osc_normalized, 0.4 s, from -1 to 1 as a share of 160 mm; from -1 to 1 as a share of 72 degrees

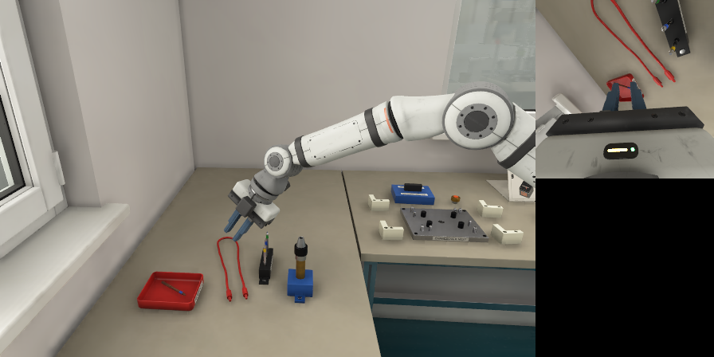R 862 30 134, 53 15 -84, -85 14 -51, 19. Camera 424 706 603, 42 -82 -38, -89 -45 -2

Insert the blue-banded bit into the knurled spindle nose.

[-0.198, -0.290, -0.015, 0.285, 0.123, -0.364, 0.65]
